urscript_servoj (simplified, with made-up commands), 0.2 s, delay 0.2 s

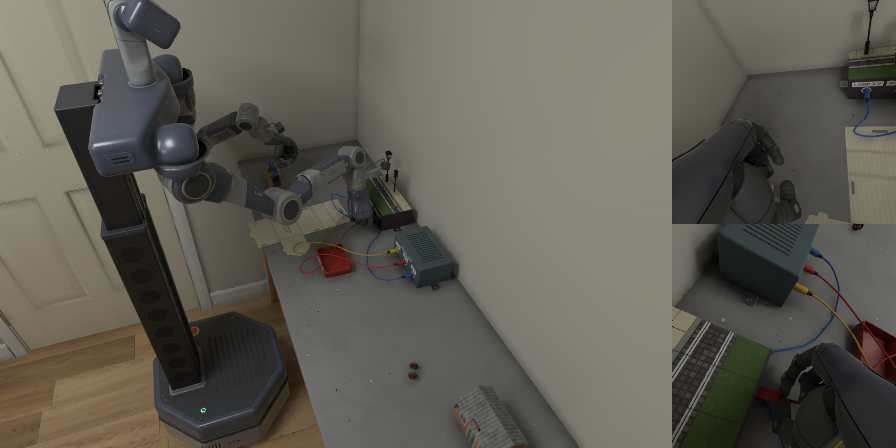R joints -20 53 -15 37 -7 -96 131, 591 -40 23, 18 28 -94, -15 -94 -30, 0, tips 17 37 107, 21 52 109, 6 45 63, -10 43 56, -22 42 51. L joints 78 29 -96 130 8 -98 70, 396 197 138, 7 -26 -96, -81 -57 9, 10, tips 18 -29 106, 18 -65 107, 7 -43 75, -10 -40 66, -21 -39 60. Torso joints 636. Base. Camera 131 -1127 1020, 24 72 -65, 95 -32 -1
right: servoj([-0.3467, 0.9172, -0.2693, 0.6486, -0.1223, -1.6711, 2.2805])
right: rq_move(255)
right: set_thumb([0.017, 0.037, 0.107])
right: set_index([0.021, 0.052, 0.109])
right: set_middle([0.006, 0.045, 0.063])
right: set_ring([-0.010, 0.043, 0.056])
right: set_little([-0.022, 0.042, 0.051])
left: servoj([1.3620, 0.5144, -1.6782, 2.2620, 0.1310, -1.7030, 1.2222])
left: rq_move(229)
left: set_thumb([0.018, -0.029, 0.106])
left: set_index([0.018, -0.065, 0.107])
left: set_middle([0.007, -0.043, 0.075])
left: set_ring([-0.010, -0.040, 0.066])
left: set_little([-0.021, -0.039, 0.060])
set_torso([0.636])
set_base([0.000, 0.000, 0.0000])

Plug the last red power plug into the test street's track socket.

right: servoj([-0.3530, 0.9527, -0.2660, 0.5918, -0.1208, -1.6448, 2.2810])
right: set_thumb([0.021, 0.060, 0.091])
right: set_index([0.024, 0.031, 0.091])
right: set_ring([-0.010, 0.043, 0.057])
right: set_little([-0.021, 0.041, 0.052])
left: servoj([1.3582, 0.5145, -1.6745, 2.2589, 0.1319, -1.7024, 1.2218])
left: set_thumb([0.018, -0.028, 0.106])
left: set_index([0.017, -0.064, 0.107])
left: set_little([-0.022, -0.040, 0.059])
